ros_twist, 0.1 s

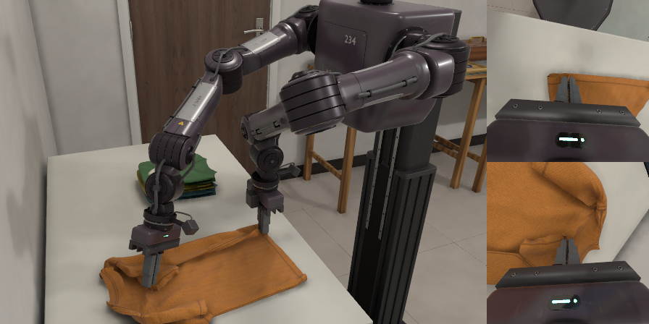R 640 83 31, 30 24 -92, 77 51 39, 3. L 323 2 28, 0 0 -100, -2 100 0, 3. Base. Camera 774 839 685, -38 -81 -44, -91 42 1

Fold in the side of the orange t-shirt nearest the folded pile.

right_twist: {linear: {x: -0.002, y: 0.003, z: 0.003}, angular: {x: 0.00, y: 0.00, z: 0.00}}
right_gripper: {position: 0.000}
left_twist: {linear: {x: 0.000, y: 0.000, z: 0.000}, angular: {x: 0.00, y: 0.00, z: 0.00}}
left_gripper: {position: 0.002}
cmd_vel: {linear: {x: 0.000, y: 0.000}, angular: {z: 0.00}}
